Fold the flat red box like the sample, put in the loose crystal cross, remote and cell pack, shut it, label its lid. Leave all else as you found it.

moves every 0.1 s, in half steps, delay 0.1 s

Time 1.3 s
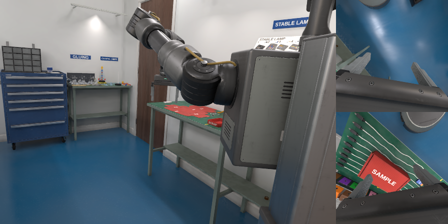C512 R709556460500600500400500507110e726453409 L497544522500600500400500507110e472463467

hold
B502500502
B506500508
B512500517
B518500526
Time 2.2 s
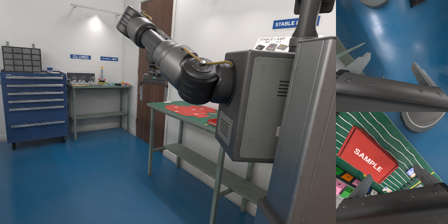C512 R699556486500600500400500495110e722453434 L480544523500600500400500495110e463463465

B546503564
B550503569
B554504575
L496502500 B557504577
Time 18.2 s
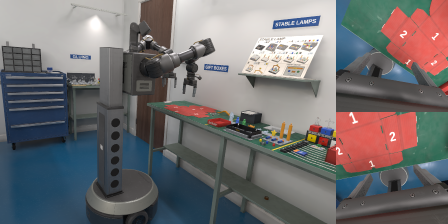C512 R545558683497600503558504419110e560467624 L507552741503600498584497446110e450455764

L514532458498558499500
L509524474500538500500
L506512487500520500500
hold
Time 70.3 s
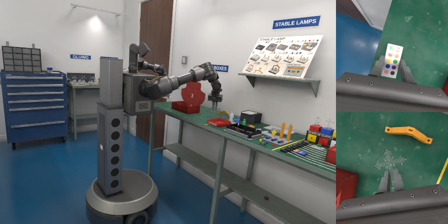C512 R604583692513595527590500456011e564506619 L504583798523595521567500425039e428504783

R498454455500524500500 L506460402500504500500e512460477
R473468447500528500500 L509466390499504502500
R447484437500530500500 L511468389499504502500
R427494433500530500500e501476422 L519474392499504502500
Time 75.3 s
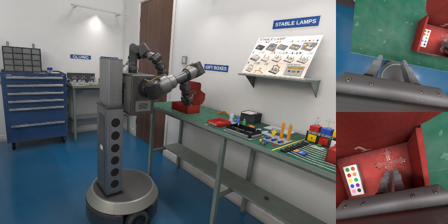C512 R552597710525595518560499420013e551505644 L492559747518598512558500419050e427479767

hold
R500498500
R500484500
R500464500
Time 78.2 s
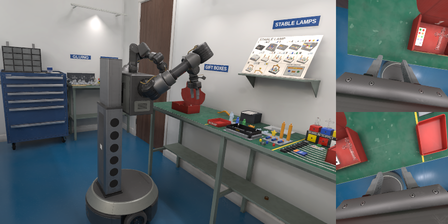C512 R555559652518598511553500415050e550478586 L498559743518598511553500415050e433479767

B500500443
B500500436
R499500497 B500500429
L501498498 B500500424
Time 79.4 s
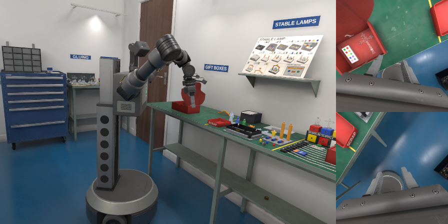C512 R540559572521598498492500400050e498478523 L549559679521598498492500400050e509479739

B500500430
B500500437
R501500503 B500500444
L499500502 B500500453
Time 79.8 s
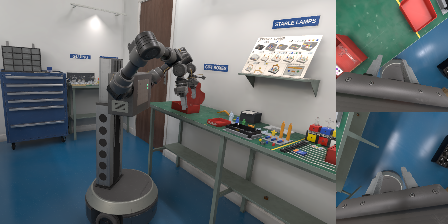C512 R526559551520598494473500404050e474478511 L555559655520598494473500404050e528479720

B500500462
B500500472
R501498503 B500500482
L499500502 B501500492
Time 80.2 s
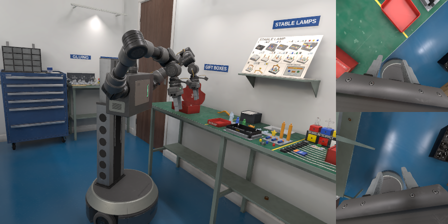C512 R518559542520598492464500407050e459478507 L556559643519598492464500407050e538479708

R501500503 L500500504 B506500492
B517500482
L503502499 B530499467
R505504493 L506504492 B543498453
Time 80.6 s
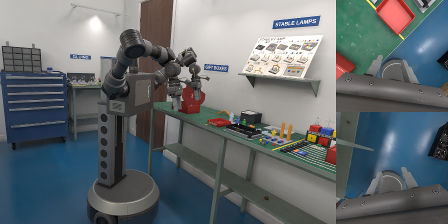C512 R516558540520598491461500408050e458478505 L559558639520598491461500408050e542479704

R504506491 B552497442
L501500494 B560497435
B565496429
B569495425
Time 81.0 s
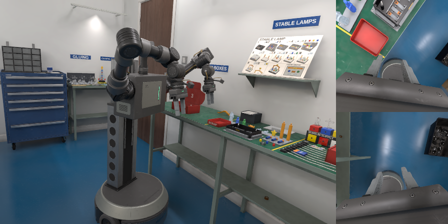C512 R519559514518598488445500416050e455478493 L578559603517598488445500416050e570479676

R499500497 L501500498 B570495423
B567496428
B561496434
B552497442
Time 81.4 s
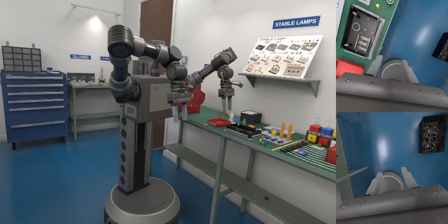C512 R517559487515598485430500428050e449478477 L592559564515598485430500428050e600479632

B544498452
R498496504500500500500 B533498465
R501498503 L500500504 B520499478
R500498504
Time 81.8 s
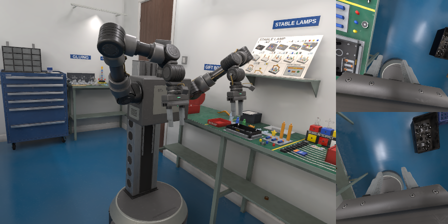C512 R511559466512598484420500440050e443478468 L597559531512598484420500440050e614479599

R499496508 L498496510
hold
hold
hold
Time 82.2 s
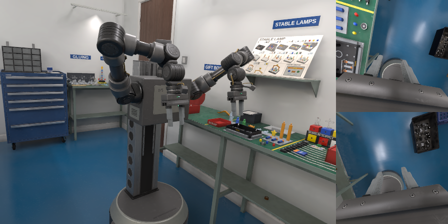C512 R511558467512598483420500440050e443478467 L597558531513598483420500440050e616479597

hold
hold
hold
hold
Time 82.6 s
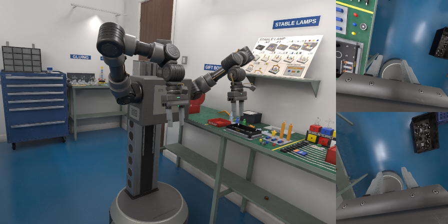C512 R511559466512598483420500440050e443478467 L597559531512598483420500440050e616479596

hold
L515502496500500500516
L534506493498502499500
L565512487496502498500
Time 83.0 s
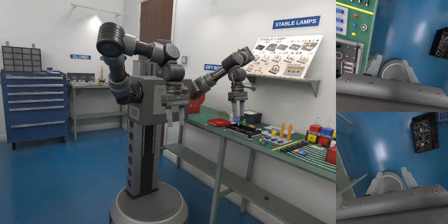C512 R511559466512598483420500440050e443478467 L598559530513598483420500440053e616479596

L591516481495502496500
L609518476493504495500
L613520475492504494500
L613520475492504494500e523530512
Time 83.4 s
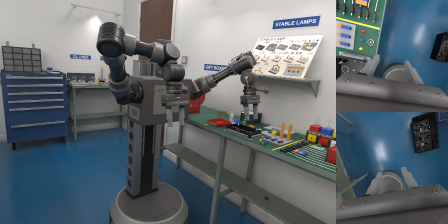C512 R511559466512598483420500440050e443478467 L617562526514597479418500442066e621485599

L616518474492504494500
L616518474493504495500
L616520474493504495500
L616520474492504494500
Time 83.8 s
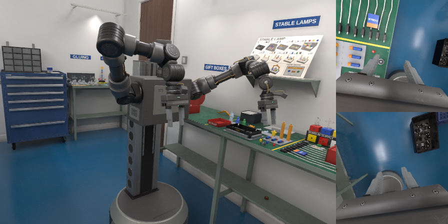C512 R511559466512598483420500440050e443478467 L640566521516595475417500444066e626491600

L616520474492504494500e519542482
L606526472492504494500e518546473
L592540470493502495500
L569558467
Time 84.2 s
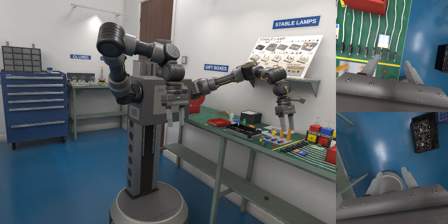C512 R511559466512598483420500440050e443478467 L662571516518593470415499447066e630499596

L547572468497502497500
L525564474e511554470
L512546481
L504522491
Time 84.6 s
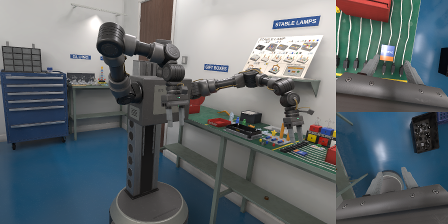C512 R511559466512598483420500440050e443478467 L671584511519593468415500448066e632510589

hold
L498500499
hold
hold
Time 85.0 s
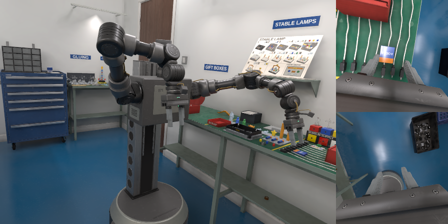C512 R511559466512598483420500440050e443478467 L672586510520593468415500448066e632512588

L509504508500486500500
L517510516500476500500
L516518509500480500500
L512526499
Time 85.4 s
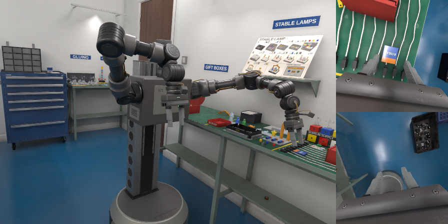C512 R511559466512598483420500440050e443478467 L674587512523593470421500439066e632513588

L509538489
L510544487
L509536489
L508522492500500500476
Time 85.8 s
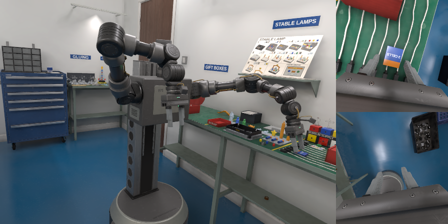C512 R511559466512598483420500440050e443478467 L675594510523593471422500438066e632517585

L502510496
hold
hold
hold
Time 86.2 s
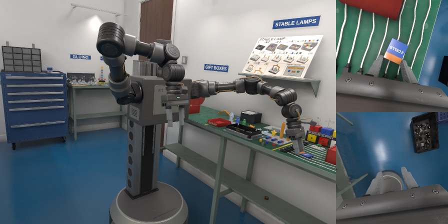C512 R511559466512598483420500440050e443478467 L676597509523593471421500438048e632519583

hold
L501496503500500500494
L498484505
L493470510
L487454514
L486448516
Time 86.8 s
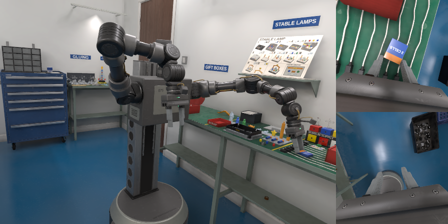C512 R511559466512598483420500440050e443478467 L676594510523593471421500438047e633518585

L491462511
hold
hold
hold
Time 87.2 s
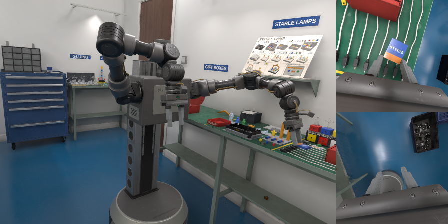C512 R511559466512598483420500440050e443478467 L674587513523593471422500438047e632513588

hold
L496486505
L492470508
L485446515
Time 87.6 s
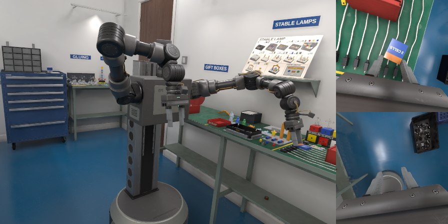C512 R511559466512598483420500440050e443478467 L674587512523593471421500438047e632513588

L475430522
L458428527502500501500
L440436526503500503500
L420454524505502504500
